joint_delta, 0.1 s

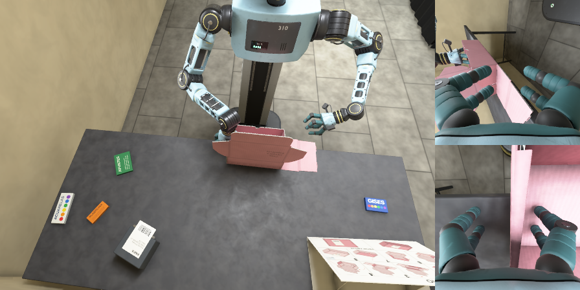R joints 23 25 -42 103 33 -104 -45, 412 -137 774, -1 -3 -100, 1 100 -3, 84, tips 18 -50 131, 19 50 131, -19 50 131, -19 -50 131. L joints -42 49 8 111 110 -61 -99, 283 228 785, 16 -84 -52, -9 51 -86, 44, tips 18 30 115, 19 -30 114, -19 -30 114, -19 30 114. Torso joints 691. Base. Camera 961 -89 1807, -47 -8 -88, -12 99 -3

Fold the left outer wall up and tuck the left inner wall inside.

R497497494484493517497499t500500500i500500500m500500500r500500500 L578426417355505470383501t500500500i500500500m500500500r500500500 B500500500
